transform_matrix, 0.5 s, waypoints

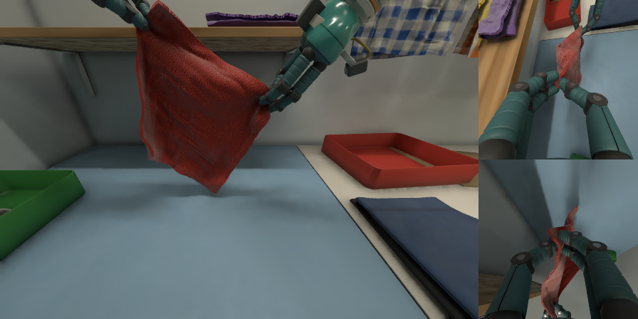R 517 -60 245, 30 55 -78, -95 8 -31, 0, tips 0 -7 147, 12 8 148, -12 7 147. L 527 158 364, 32 -64 -70, -94 -9 -34, 0, tips 0 7 146, 12 -7 147, -12 -5 147. Base. Head 0 29. Camera 199 0 289, 88 0 -48, 0 -100 0
right matrix: 0.103 -0.948 0.300 0.517 -0.830 0.084 0.551 -0.060 -0.548 -0.306 -0.779 0.245; gripper: 0.000; thumb: 0.000 -0.007 0.147; index: 0.012 0.008 0.148; middle: -0.012 0.007 0.147
left matrix: -0.152 -0.937 0.315 0.527 -0.761 -0.092 -0.642 0.158 0.630 -0.337 -0.699 0.364; gripper: 0.000; thumb: 0.000 0.007 0.146; index: 0.012 -0.007 0.147; middle: -0.012 -0.005 0.147
base: 0.000 0.000 0.000
head: -0.001 0.501

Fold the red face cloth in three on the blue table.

right matrix: 0.095 -0.917 0.388 0.537 -0.940 0.046 0.339 -0.083 -0.329 -0.397 -0.857 0.273; thumb: 0.000 0.006 0.142; index: 0.012 -0.002 0.144; middle: -0.012 -0.001 0.144
left matrix: -0.214 -0.927 0.307 0.545 -0.669 -0.090 -0.738 0.160 0.711 -0.364 -0.601 0.319; thumb: 0.000 -0.002 0.142; index: 0.012 0.001 0.144; middle: -0.012 0.003 0.144
base: -0.001 0.000 0.000
head: 0.000 0.502
